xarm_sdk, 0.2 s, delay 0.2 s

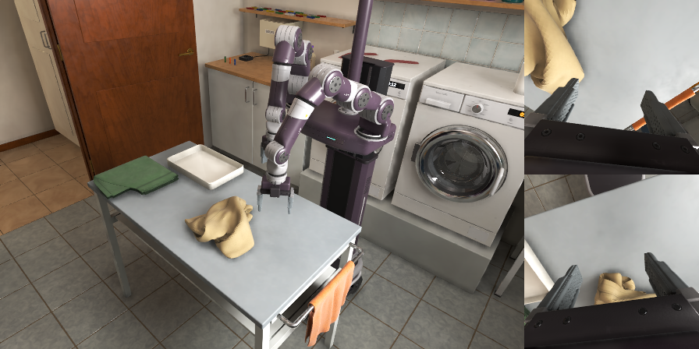R 337 -64 981, 0 0 -100, 0 100 0, 94. L 515 123 955, 0 0 -100, -65 76 0, 94. Base. Camera 1247 804 1727, -59 -60 -54, -72 69 2
right.set_servo_cartesian([337.3, -64.0, 980.6, -179.8, 0.2, -180.0])
right.set_gripper_position(850)
left.set_servo_cartesian([514.9, 122.8, 954.5, 179.9, 0.1, -139.7])
left.set_gripper_position(850)
base.move(0.0, 0.0, 0.0)

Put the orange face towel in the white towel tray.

right.set_servo_cartesian([341.5, -67.5, 978.8, -180.0, 0.0, -180.0])
left.set_servo_cartesian([519.0, 119.4, 952.5, 179.6, 0.1, -139.7])
base.move(-33.8, 7.5, 3.7)
